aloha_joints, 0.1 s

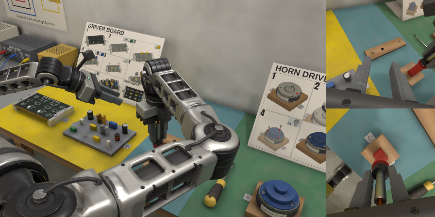R joints 83 20 -81 81 -97 95 -8, 496 -70 148, 0 0 -100, 92 -39 0, 26. L joints 55 48 -55 122 -133 58 32, 506 93 215, 67 -49 -56, -59 -81 0, 31. Torso joints 409. Base. Camera -53 -470 691, 69 48 -55, 57 -82 1
[0.957, 0.843, -0.957, 2.129, -2.325, 1.019, 0.557, 0.28, 1.456, 0.356, -1.418, 1.411, -1.696, 1.666, -0.134, 0.23, 0.409, 0.000, 0.000, 0.000]

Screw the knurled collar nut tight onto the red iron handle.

[0.957, 0.843, -0.957, 2.129, -2.325, 1.019, 0.558, 0.28, 1.445, 0.355, -1.402, 1.411, -1.707, 1.677, 0.343, 0.14, 0.409, 0.000, 0.000, 0.000]
